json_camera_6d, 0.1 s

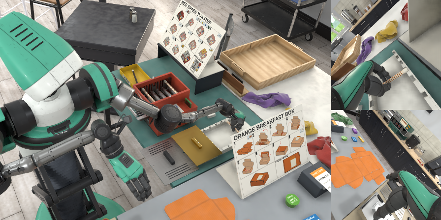R -102 234 1131, -4 73 68, 82 41 -39, 96, tips 15 -12 123, 21 106 124, 4 106 125, -13 107 122, -28 104 102. L 357 95 1813, -4 73 68, -84 33 -42, 5, tips 15 -37 124, 24 -57 126, 6 -57 125, -10 -41 57, -22 -41 51. Base. Camera 1320, 4 -73 -68
{"right": {"position": [-0.102, 0.234, 1.131], "rotation": [0.566, -0.543, 0.620, 0.823, 0.412, -0.391], "gripper": 0.096, "thumb": [0.015, -0.012, 0.123], "index": [0.021, 0.106, 0.124], "middle": [0.004, 0.106, 0.125], "ring": [-0.013, 0.107, 0.122], "little": [-0.028, 0.104, 0.102]}, "left": {"position": [0.357, 0.095, 1.813], "rotation": [0.533, 0.592, -0.605, -0.845, 0.335, -0.417], "gripper": 0.005, "thumb": [0.015, -0.037, 0.124], "index": [0.024, -0.057, 0.126], "middle": [0.006, -0.057, 0.125], "ring": [-0.010, -0.041, 0.057], "little": [-0.022, -0.041, 0.051]}, "base": [0.000, 0.000, 0.000]}

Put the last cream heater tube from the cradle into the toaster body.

{"right": {"position": [-0.102, 0.234, 1.130], "rotation": [0.566, -0.543, 0.620, 0.823, 0.412, -0.391], "gripper": 0.096, "thumb": [0.015, -0.012, 0.123], "index": [0.021, 0.106, 0.124], "middle": [0.004, 0.106, 0.125], "ring": [-0.013, 0.107, 0.122], "little": [-0.028, 0.104, 0.102]}, "left": {"position": [0.356, 0.081, 1.801], "rotation": [0.533, 0.592, -0.605, -0.845, 0.334, -0.417], "gripper": 0.000, "thumb": [0.016, -0.048, 0.120], "index": [0.023, -0.051, 0.124], "middle": [0.006, -0.051, 0.123], "ring": [-0.010, -0.041, 0.057], "little": [-0.022, -0.042, 0.051]}, "base": [0.000, 0.000, 0.000]}
